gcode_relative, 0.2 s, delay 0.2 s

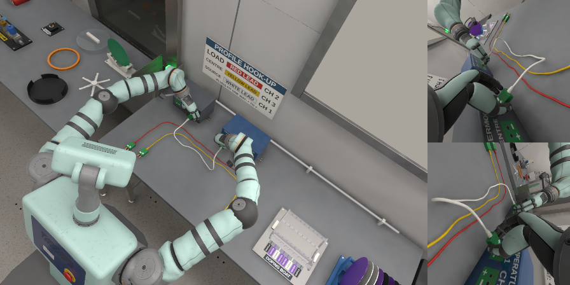R 700 -86 837, 37 -2 -93, -2 100 -3, 21, tips 12 22 104, 18 55 105, 4 56 105. L 718 114 839, 13 -2 -99, 6 100 -1, 33, tips 15 -18 104, 18 -63 105, 4 -62 106. Base. Camera 93 -355 1900, 47 24 -85, 62 -77 12

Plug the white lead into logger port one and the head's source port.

T1 G91 G1 X0.1 Y-0.2 Z-0.7 A1.1 B0.4 C-2.5 S5.4
T2 G91 G1 X-0.4 Y-0.6 Z-1.5 A-0.1 B-2.0 C1.0 S35.4
